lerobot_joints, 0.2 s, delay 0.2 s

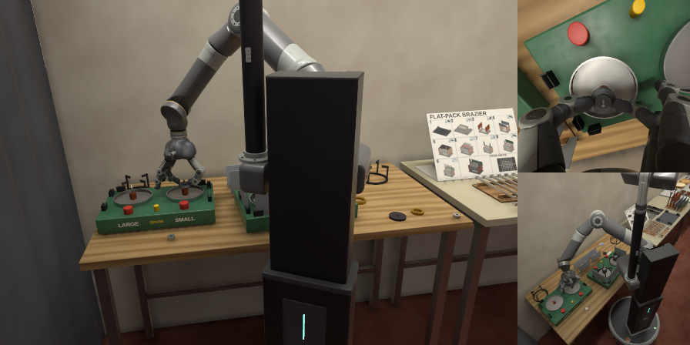R joints -57 50 24 95 -41 48 -12, 210 560 112, 0 0 -100, -9 100 0, 32, tips 0 -30 158, 30 94 177, 0 26 160, -30 107 171. Torso joints 908. Base. Camera -921 -193 656, 87 35 -36, 36 -93 -3
{"j1.pos": -57.0, "j2.pos": 50.2, "j3.pos": 24.3, "j4.pos": 95.4, "j5.pos": -41.0, "j6.pos": 47.6, "j7.pos": -12.3, "grip.pos": 21, "thumb_x.pos": 0.0, "thumb_y.pos": -29.6, "thumb_z.pos": 158.1, "index_x.pos": 30.3, "index_y.pos": 94.4, "index_z.pos": 176.5, "middle_x.pos": 0.0, "middle_y.pos": 26.0, "middle_z.pos": 159.6, "ring_x.pos": -30.3, "ring_y.pos": 106.9, "ring_z.pos": 171.0, "t1.pos": 908.0, "forward.pos": 0.0, "left.pos": 0.0, "turn_left.pos": 0.0}

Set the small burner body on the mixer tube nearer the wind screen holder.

{"j1.pos": -57.3, "j2.pos": 51.3, "j3.pos": 23.8, "j4.pos": 95.3, "j5.pos": -41.2, "j6.pos": 46.2, "j7.pos": -11.5, "grip.pos": 11, "thumb_x.pos": 0.0, "thumb_y.pos": -22.4, "thumb_z.pos": 154.3, "index_x.pos": 30.3, "index_y.pos": 95.0, "index_z.pos": 176.1, "middle_x.pos": 0.0, "middle_y.pos": 14.5, "middle_z.pos": 154.1, "ring_x.pos": -30.3, "ring_y.pos": 108.2, "ring_z.pos": 170.4, "t1.pos": 908.0, "forward.pos": 0.0, "left.pos": 0.0, "turn_left.pos": 0.0}
